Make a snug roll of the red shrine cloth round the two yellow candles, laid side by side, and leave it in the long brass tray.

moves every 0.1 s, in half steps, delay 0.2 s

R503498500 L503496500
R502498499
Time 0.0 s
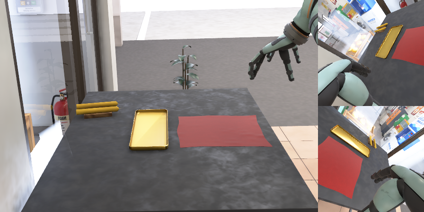C520 R608593611500600500408500538081t513490603i518589604m503590605e677548660 L573580518500600500592500462081t513510603i518411604m503410605e596558437

R503500495496500498500
R507504486487502498500 L502498499
R510510475479504494500e496508501
R512514465470504489500e497504500
R515516456461506486500e494508500
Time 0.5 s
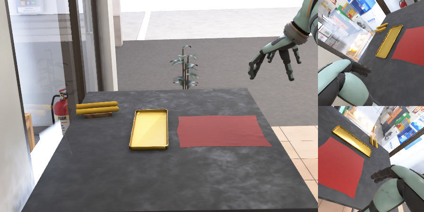C520 R609594608502600493408504539081t513490603i518589604m503590605e677549661 L573580518500600500592500462081t513510603i518411604m503410605e596558437

R519514446454512484500e495514504
R523510435446516481500e494518505
R524504427437520476500e493520504
R523492422428526469500e497518505
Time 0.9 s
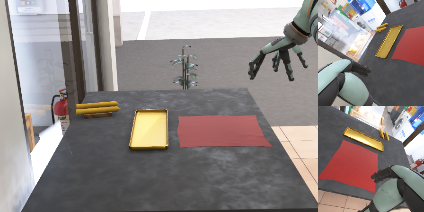C520 R612597597511592463413527541081t513490603i518589604m503590605e676551661 L573580518500600500592500462081t513510603i518411604m503410605e596558437

R521478421422532462500e495526507
R517462422415538454500e498526507
R507448428412544447500e495524504
R493434440409552438500e495530507
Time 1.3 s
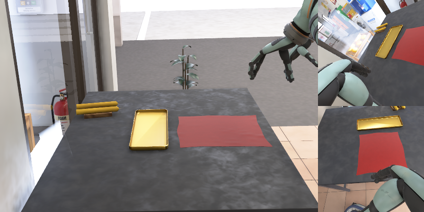C520 R617594578517554418433568531081t513490603i518589604m503590605e675556663 L573580518500600500592500462081t513510603i518411604m503410605e596558437

R476424457406558431500e498530507
R458424479402562421500e498534507
R439430503401564411500e498534507
R426444527401566404500e501534507
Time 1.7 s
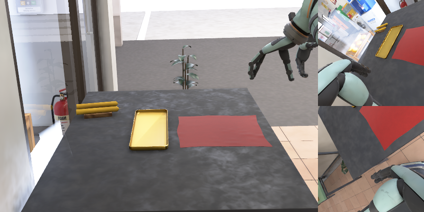C520 R612577566487486402481598489081t513490603i518589604m503590605e675561664 L573580518500600500592500462081t513510603i518411604m503410605e596558437

R416466549400570394500
R412500566396572383500
R419532575397574381500
R437558573399572384500
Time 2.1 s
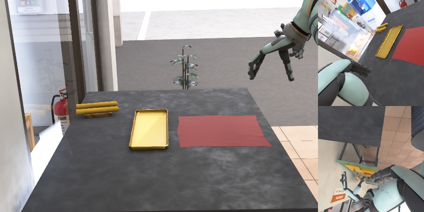C520 R593567575421464451523558422081t513490603i518589604m503590605e675567665 L573580518500600500592500462081t513510603i518411604m503410605e596558437

R460574567405570394500e492518499
R482584558413570403500e492510499
R499586551418570412500e490506498
R514584546428570423500e490506498
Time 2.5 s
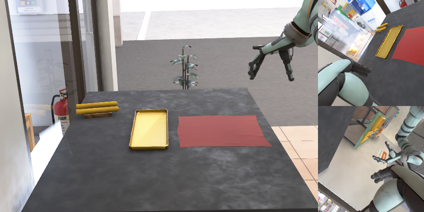C520 R579583592405530507486478403081t513490603i518589604m503590605e674571665 L573580518500600500592500462081t513510603i518411604m503410605e596558437

R525578542435570432500e493502498
R533574535443568438500
R539566530453566446500
R542558527462562453500
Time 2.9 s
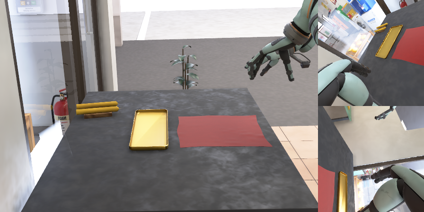C520 R584603602445582516425460447081t513490603i518589604m503590605e673572665 L573580518500600500592500462081t513510603i518411604m503410605e596558437

R542546524470558462500
R540538521478552469500
R537530518484544472500e493506498
R533524514487538479500e493508498
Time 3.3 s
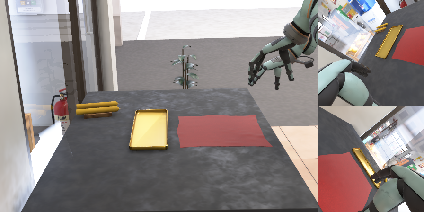C520 R594617608481598507402481496081t513490603i518589604m503590605e672572664 L573580518500600500592500462081t513510603i518411604m503410605e596558437

R528518510491532484500e494504500
R521510509495522488500e492502497
R514504507498514491500e497502500
R508502503499508496500
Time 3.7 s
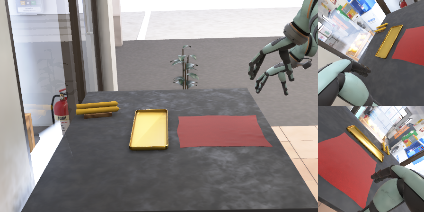C520 R601622611497600501403497524081t513490603i518589604m503590605e671573664 L573580518500600500592500462081t513510603i518411604m503410605e596558437

hold
R503498497
hold
hold
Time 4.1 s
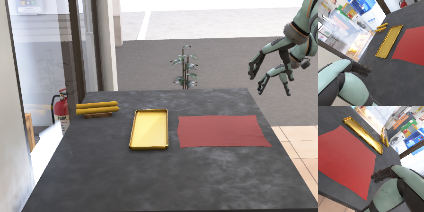C520 R602623612500600500404500529081t513490603i518589604m503590605e671573664 L573580518500600500592500462081t513510603i518411604m503410605e596558437

hold
hold
R503494500
R504494499
hold
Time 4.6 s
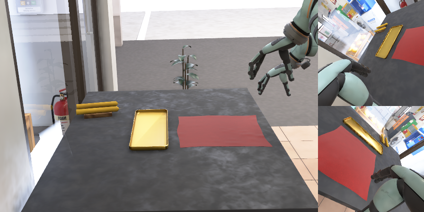C520 R602623612500600500404500529081t513490603i518589604m503590605e671573664 L573580518500600500592500462081t513510603i518411604m503410605e596558437

hold
hold
B500499500
B501495501
B503491503
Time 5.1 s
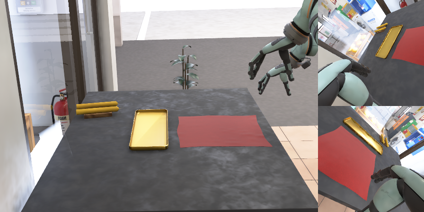C520 R602623612500600500404500528081t513490603i518589604m503590605e671573664 L573580518500600500592500462081t513510603i518411604m503410605e596558437

B504487505
B504482505
B505478506
B507474508
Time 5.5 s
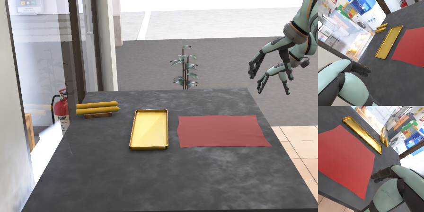C520 R602623616500600500404500527081t513490603i518589604m503590605e670573670 L574580522500600500593500463081t513510603i518411604m503410605e598558442

B508470509
B509466510
B510463512
B511460513
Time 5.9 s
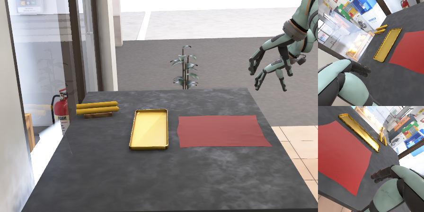C520 R601623627500600500403500525081t513490603i518589604m503590605e668573682 L576580532500600500594500466081t513510603i518411604m503410605e602558453

B512456513
B513452514
B514449516
B515447517
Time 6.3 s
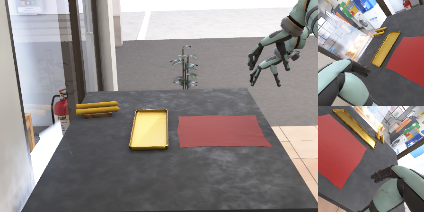C520 R600623642500600500402500521081t513490603i518589604m503590605e664573701 L578580547500600500595500470081t513510603i518411604m503410605e607558469

B516443517
B516441518
B517439519
B518437519
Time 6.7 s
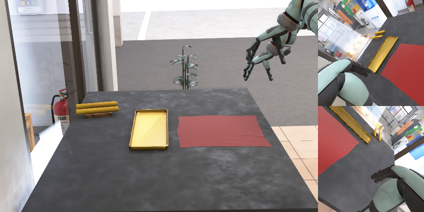C520 R597623663500600500401500515081t513490603i518589604m503590605e658573725 L580580567500600500597500475081t513510603i518411604m503410605e614558490

B518435520
B518433521
B519432521
B519430521
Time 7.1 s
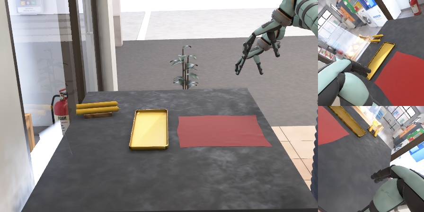C520 R592623686500600500400500509081t513490603i518589604m503590605e649573751 L582580589500600500598500481081t513510603i518411604m503410605e620558514

B519430521
B520429522
B520429522
B520428522
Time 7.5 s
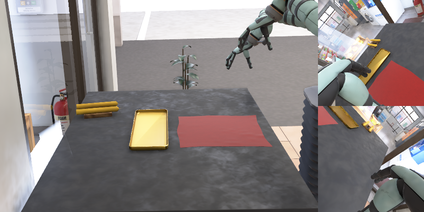C520 R585623711500600500400500503081t513490603i518589604m503590605e638573780 L582580614500600500599500487081t513510603i518411604m503410605e624558542

B520428522
B520429522
B520430521
B519431521
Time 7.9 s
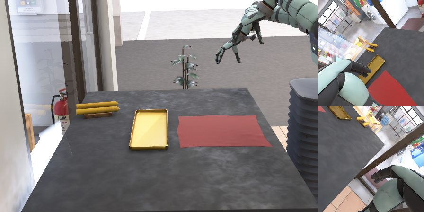C520 R577623736500600500400500496081t513490603i518589604m503590605e624573808 L580580639500600500600500494081t513510603i518411604m503410605e627558569

B519432521
B519432521
B518434520
B518436520
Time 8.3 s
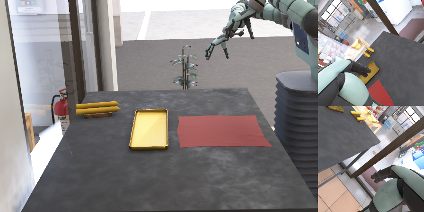C520 R567623760500600500401500489081t513490603i518589604m503590605e610573835 L576580662500600500600500501081t513510603i518411604m503410605e628558596

B517439519
B516441518
B516443517
B515446516
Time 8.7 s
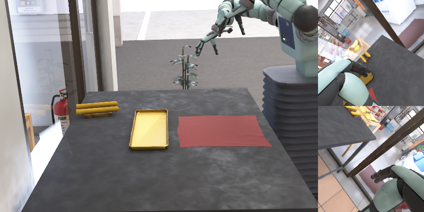C520 R557623780500600500401500483081t513490603i518589604m503590605e595573857 L571580684500600500600500506081t513510603i518411604m503410605e627558621

B514449516
B513452515
B512456514
B511458513
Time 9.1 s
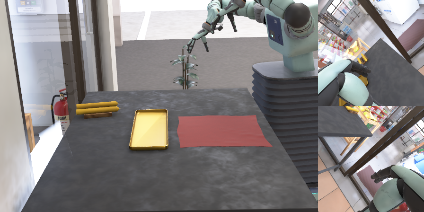C520 R547623797500600500402500479081t513490603i518589604m503590605e582573876 L567580701500600500599500511081t513510603i518411604m503410605e626558641

B510462511
B509466510
B508470509
B507474508
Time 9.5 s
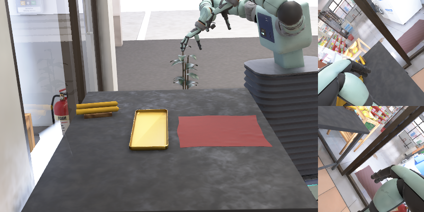C520 R540623809500600500403500475081t513490603i518589604m503590605e572573889 L563580714500600500599500515081t513510603i518411604m503410605e624558656

L504498497 B506478507
B505482506
B504486504
B503490503
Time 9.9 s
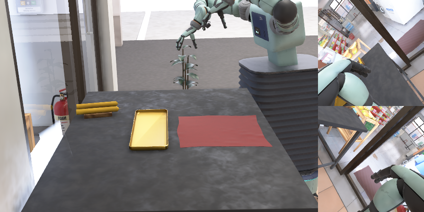C520 R535623816500600500404500473081t513490603i518589604m503590605e565573897 L560580721500600500599500517081t513510603i518411604m503410605e622558665

B501494502
B502498501
B507498499
B516495499
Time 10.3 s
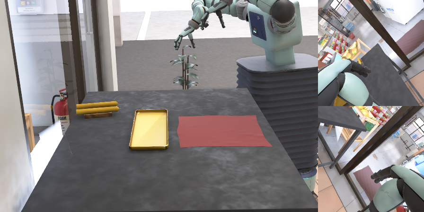C520 R533623818500600500404500472081t513490603i518589604m503590605e563573899 L559580724500600500598500518081t513510603i518411604m503410605e622558667

B527492498
B536489498
B544487497
B551485497
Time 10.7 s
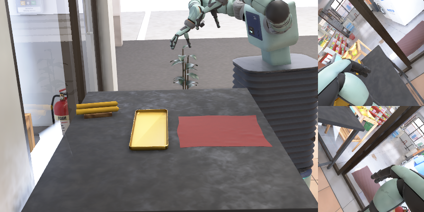C520 R523623819500600500404500473081t513490603i518589604m503590605e552573900 L548580725500600500599500517081t513510603i518411604m503410605e609558669

B556483496
B559482496
B561481496
B563481496
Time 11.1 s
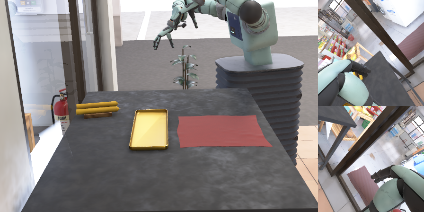C520 R498623824500600500403500474081t513490603i518589604m503590605e528573905 L522580729500600500599500516081t513510603i518411604m503410605e583558672

B562481496
B559482496
B555483496
B549485496
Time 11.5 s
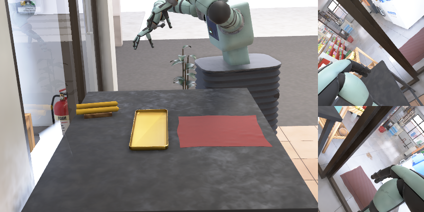C520 R469623829500600500403500475081t513490603i518589604m503590605e501573910 L492581734500600500599500515081t513510603i518411604m503410605e554558676

B542487497
B534490498
B526492498
B516495499
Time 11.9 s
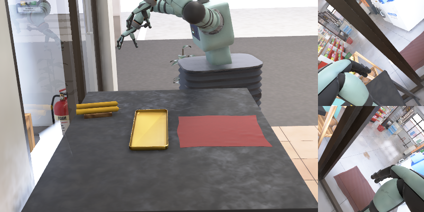C520 R450623834500600500403500476081t513490603i518589604m503590605e483573914 L472580739500600500599500514081t513510603i518411604m503410605e533558680

B506498500
hold
hold
hold
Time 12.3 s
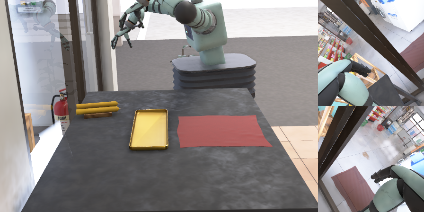C520 R446623834500600500403500476081t513490603i518589604m503590605e479573915 L468580739500600500599500514081t513510603i518411604m503410605e528558681

hold
R496500501
hold
hold
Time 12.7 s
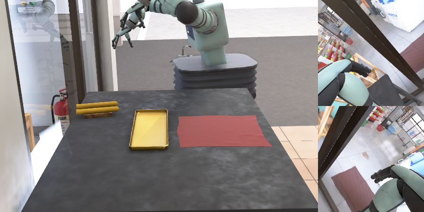C520 R446623834500600500403500476081t513490603i518589604m503590605e479573914 L468580739500600500599500514081t513510603i518411604m503410605e528558681

hold
hold
E502500
E514499
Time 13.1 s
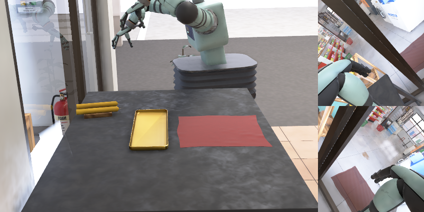C520 R446623834500600500403500476081t513490603i518589604m503590605e479573914 L468580739500600500599500514081t513510603i518411604m503410605e528558681

E537498
E568496
E598495
E625493
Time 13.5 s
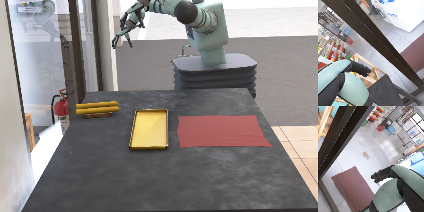C520 R446623834500600500403500476081t513490603i518589604m503590605e479573914 L468580739500600500599500514081t513510603i518411604m503410605e528558681

E644492
E656491
E659491
E653492
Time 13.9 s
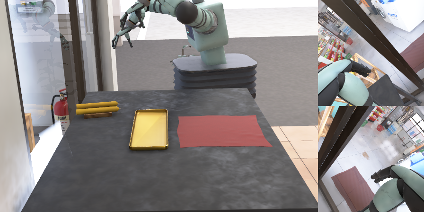C520 R446623834500600500403500476081t513490603i518589604m503590605e479573914 L468580739500600500599500514081t513510603i518411604m503410605e528558681

E638493
E615494
E586495
E553497
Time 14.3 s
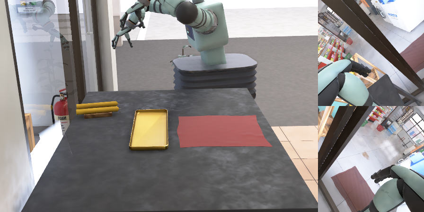C520 R446623834500600500403500476081t513490603i518589604m503590605e479573914 L468580739500600500599500514081t513510603i518411604m503410605e528558681

hold
hold
hold
hold
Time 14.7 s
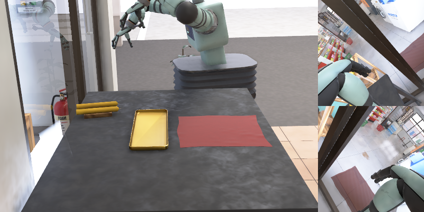C520 R446623834500600500403500476081t513490603i518589604m503590605e479573914 L468580739500600500599500514081t513510603i518411604m503410605e528558681

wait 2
L490516465500484500500t500499500i500501500m500502500
L477534429500468502500t500493501i500507501m500507500
L474540416500462502500t500489501i500512501m500512500
L474540416500462502500t500486501i500514501m500512500
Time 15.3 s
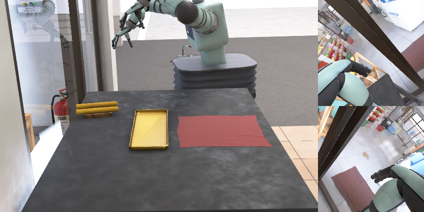C520 R446623834500600500403500476081t513490603i518589604m503590605e479573914 L466583734500600500598500522081t513510603i518412605m503411605e532559679

L472540416501462504500t500488500i500511500m500512500
L472540418501460504500t500495500i500502500m500501500
L472540418500460502500t500485500i500509500m500506500
L472540416499462502500t500498500i500502500m500503500
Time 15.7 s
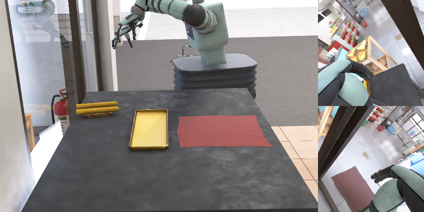C520 R446623834500600500403500476081t513490603i518589604m503590605e479573914 L459593716498600502587501549056t513495605i518427606m504426605e537561677

L472540416499462502500t500489499i500507499m500505499
L474540418500462502500t500504500i500498500m500501500
L474540418500462502500i500498500
L472540418499460502500
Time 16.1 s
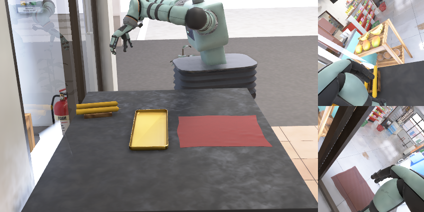C520 R446623834500600500403500476081t513490603i518589604m503590605e479573914 L453602697497600502570501572043t513487604i518432605m504429605e536565677

L472540418499460502500
L472540418499462504500
L472540418499462504500
L472540418499462502500
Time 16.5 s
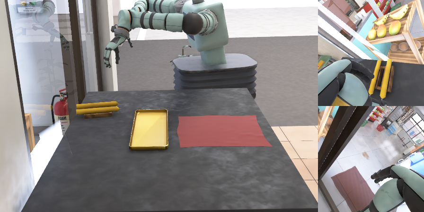C520 R446623834500600500403500476081t513490603i518589604m503590605e479573914 L446612679496600502546501589050t513492605i518430605m504429605e531571677

L473542420500462502500
L474540424501462504500
L477540431499462504500
L479538439499460502500
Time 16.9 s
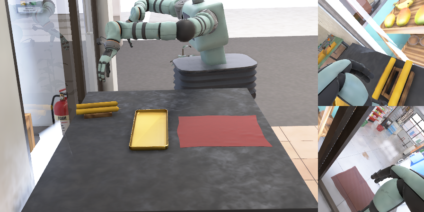C520 R446623834500600500403500476081t513490603i518589604m503590605e479573914 L440621661494600501519500598050t513492605i518429605m504429605e521578680

L480538443499460502500
L482536449499464502500
L491522469498478500500
hold
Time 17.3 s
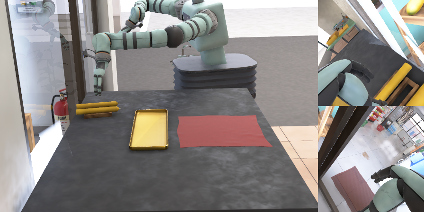C520 R446623834500600500403500476081t513490603i518589604m503590605e479573914 L435631647493600500490499599050t513492605i518429605m504429605e508584689

hold
L504494501499500502500
hold
hold
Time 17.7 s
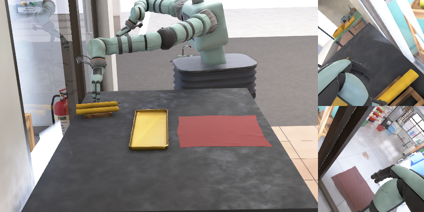C520 R446623834500600500403500476081t513490603i518589604m503590605e479573914 L434633644493600499483500599050t513492605i518429605m504429605e506585690

hold
L503496503
L503506503t500496500i500505500m500505500
L502526501
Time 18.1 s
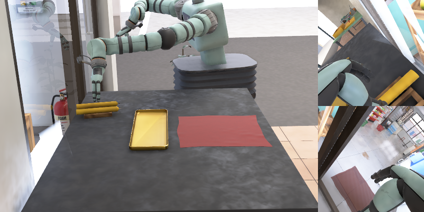C520 R446623834500600500403500476081t513490603i518589604m503590605e479573914 L434633644492600499483500599050t513492605i518429605m504429605e506585690

L502538501t500496500m500505500
L502538501t500496500i500505500m500505500
L502532501t500496500i500505500m500505500
L502522501t500496500i500505500m500505500
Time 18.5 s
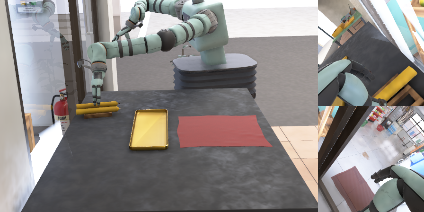C520 R446623834500600500403500476081t513490603i518589604m503590605e479573914 L434639644492600499483500599042t513488605i518434605m504434605e505589692

L503516503t500496500i500506500m500505500
L505514503t500495500i500506500m500505500
L505508503t500495500i500506500m500505500
Lt500494500i500506500m500505500
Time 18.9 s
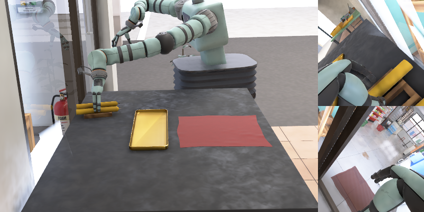C520 R446623834500600500403500476081t513490603i518589604m503590605e479573914 L433645644492600499483500599031t513484605i518441606m504440605e504591693

L503498503t500494500i500506500m500505500
Lt500494500i500506500m500505500
Lt500499500i500501500m500505500
L502498501t500497499i500503499m500501500
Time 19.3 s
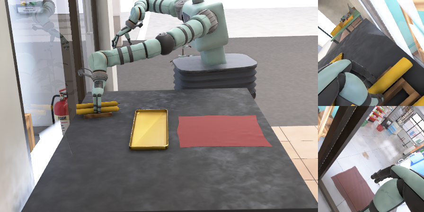C520 R446623834500600500403500476081t513490603i518589604m503590605e479573914 L434646644492600499483500599020t513479605i518447606m504446605e504591693

Lt500492498i500506498m500501499
Lt501488497i500508498m500502499
Lt501486496i499509497m500503498
L504482501
